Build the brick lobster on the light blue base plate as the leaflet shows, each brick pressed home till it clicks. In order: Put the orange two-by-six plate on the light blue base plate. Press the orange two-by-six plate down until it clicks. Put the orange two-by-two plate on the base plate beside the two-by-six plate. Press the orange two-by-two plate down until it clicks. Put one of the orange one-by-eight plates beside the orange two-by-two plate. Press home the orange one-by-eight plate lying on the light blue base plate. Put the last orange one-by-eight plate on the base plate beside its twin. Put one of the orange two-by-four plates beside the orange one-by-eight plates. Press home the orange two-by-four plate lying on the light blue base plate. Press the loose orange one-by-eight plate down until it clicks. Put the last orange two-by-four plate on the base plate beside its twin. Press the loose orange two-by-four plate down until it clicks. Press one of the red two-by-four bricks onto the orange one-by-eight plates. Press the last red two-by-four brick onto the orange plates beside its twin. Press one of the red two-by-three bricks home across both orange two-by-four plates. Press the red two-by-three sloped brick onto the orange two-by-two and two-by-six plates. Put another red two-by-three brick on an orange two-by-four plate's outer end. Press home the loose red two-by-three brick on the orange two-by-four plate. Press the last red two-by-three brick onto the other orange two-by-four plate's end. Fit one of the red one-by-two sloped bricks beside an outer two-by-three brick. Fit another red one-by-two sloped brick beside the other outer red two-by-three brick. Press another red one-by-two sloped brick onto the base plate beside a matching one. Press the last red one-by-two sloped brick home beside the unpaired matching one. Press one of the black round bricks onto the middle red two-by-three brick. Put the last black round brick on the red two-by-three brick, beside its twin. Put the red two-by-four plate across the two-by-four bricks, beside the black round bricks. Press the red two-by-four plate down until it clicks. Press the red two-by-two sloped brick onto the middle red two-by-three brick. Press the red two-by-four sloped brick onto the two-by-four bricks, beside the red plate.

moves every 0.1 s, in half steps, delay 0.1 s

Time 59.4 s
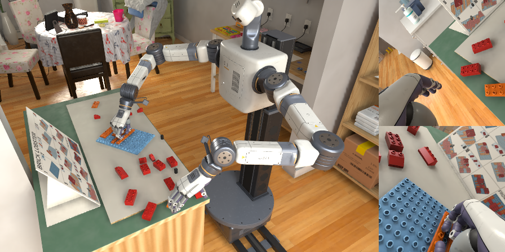C535 R414714527499600499459498409008t518530605i518563606m506543574r490540566l479539559e448648627 L494688407500600500595500532096t515512623i521394624m504394625r487393622l472396602e599646421

R502546501504500499500t500499502
R503552503i499503504
R503554503507498496500t500498504
R501554504511498495500t500500503i499501503
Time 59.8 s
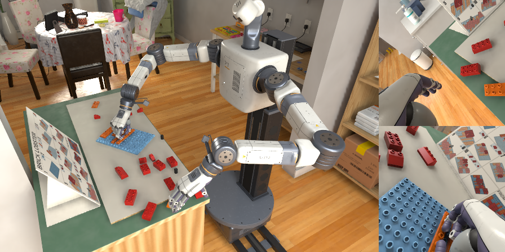C535 R414715527498600498458497409006t518531603i518562605m506543574r490540566l479539559e448649627 L494688408500600500595500532096t515512623i521394624m504394625r487393622l472396602e599646421

R503544503509500495500t500502502i500499502m500500498r500500498l500500498
R503530503503500497500t500503501i500498501m500500497r500500497
R503514505m500500497r500500497l501500497
R503498505t501500502i500500502m500500497r500500497
